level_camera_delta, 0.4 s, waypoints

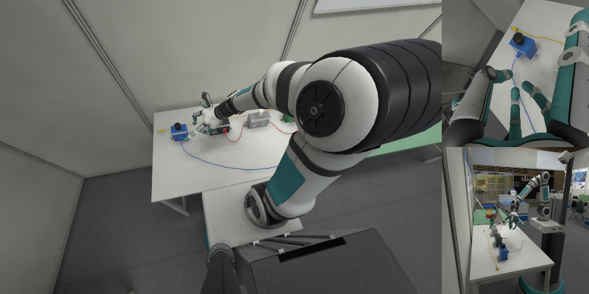R -107 562 458, -67 72 16, 71 69 -16, 26, tips 0 -21 147, 111 -36 131, 12 17 146, -13 17 146, -111 -36 131. Base. Camera 776, 0 86 51, 100 0 0

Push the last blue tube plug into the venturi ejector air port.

R648501477484539479500t500499499i503500498m501500500r500500500l499499498 B500500500
